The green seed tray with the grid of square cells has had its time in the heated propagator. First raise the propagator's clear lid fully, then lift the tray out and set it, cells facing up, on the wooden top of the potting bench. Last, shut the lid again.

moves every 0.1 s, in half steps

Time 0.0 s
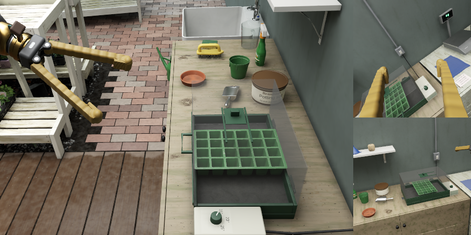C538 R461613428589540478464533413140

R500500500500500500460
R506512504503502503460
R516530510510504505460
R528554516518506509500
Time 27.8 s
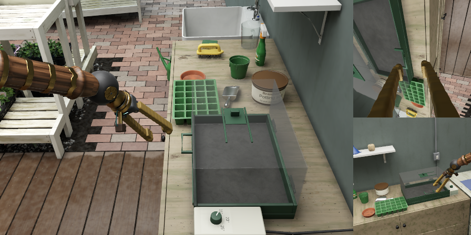C538 R477701492542583537410544502055

hold
hold
hold
hold
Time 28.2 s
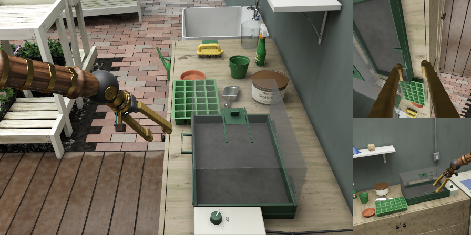C538 R477701492541583537410544502055

hold
hold
hold
hold
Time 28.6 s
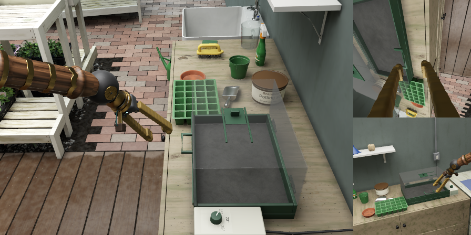C538 R477701492541583537410544502055

done
